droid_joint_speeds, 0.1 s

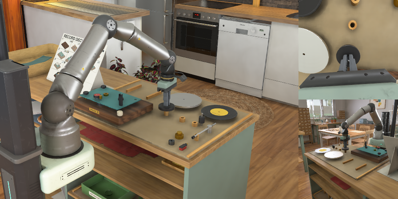R joints -15 47 -28 83 24 55 61, 640 -23 73, 0 0 -100, -98 -18 0, 6. Torso joints 507. Base. Camera -681 -1052 784, 70 60 -38, 66 -75 1

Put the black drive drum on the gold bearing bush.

[-0.06, -0.17, -0.05, -0.03, -0.08, 0.19, 0.07, 1.00, 0.000, 0.000, 0.000, 0.00]
